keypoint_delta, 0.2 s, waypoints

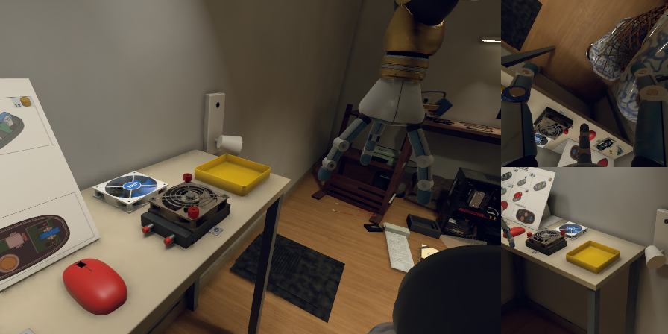R 215 155 396, 0 100 0, -31 0 -95, 142, tips 0 -82 147, 71 41 147, -71 41 147. Base. Camera 342, 4 38 92, 99 -11 0

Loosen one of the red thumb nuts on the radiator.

R501500499 B532467500
